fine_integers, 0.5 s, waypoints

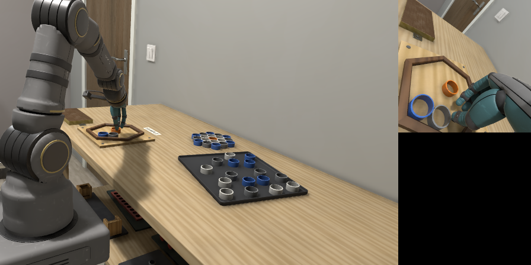R 384 346 51, 5 8 -100, 69 72 9, 10, tips 12 28 105, 18 51 105, 3 51 105. Base. Camera -71 -665 374, 60 75 -28, 79 -60 10
38379,34601,5111,11563,29045,1446,1025,1224,2800,10471,1783,5074,10548,310,5095,10541,0,0,0

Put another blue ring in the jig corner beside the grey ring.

48872,18750,6118,14607,27741,855,1085,1227,2747,10456,1780,5082,10547,311,5057,10500,-2,11,1
